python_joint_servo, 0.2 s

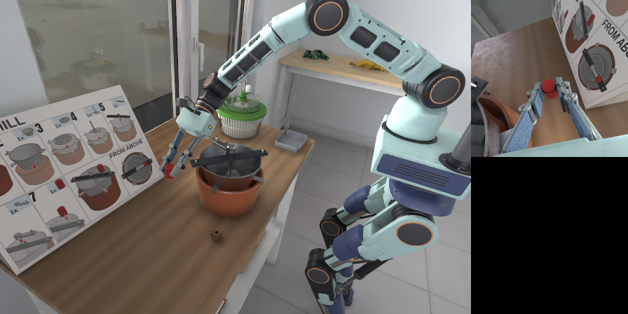R joints -29 60 -16 79 85 55 55, 599 405 85, 6 75 -66, 100 -7 1, 26. Torso joints 377. Base. Camera 176 896 547, 35 -76 -55, -88 -46 8
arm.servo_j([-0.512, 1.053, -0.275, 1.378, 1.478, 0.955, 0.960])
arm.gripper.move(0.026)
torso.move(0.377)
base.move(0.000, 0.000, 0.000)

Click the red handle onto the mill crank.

arm.servo_j([-0.547, 0.878, -0.276, 1.562, 1.532, 0.855, 0.996])
arm.gripper.move(0.000)
